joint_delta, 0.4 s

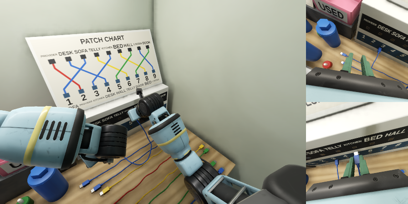R joints 55 2 -16 93 12 -87 4, 640 -131 177, 65 19 -74, 28 -96 -1, 15. L joints 124 5 -117 106 -111 89 -47, 487 55 192, 56 35 -75, 51 -86 -1, 25. Torso joints 481. Base. Head -22 34. Camera 142 -33 602, 77 -31 -56, -37 -93 0

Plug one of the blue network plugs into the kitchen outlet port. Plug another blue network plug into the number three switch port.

R504497497491495503503485 B500500500
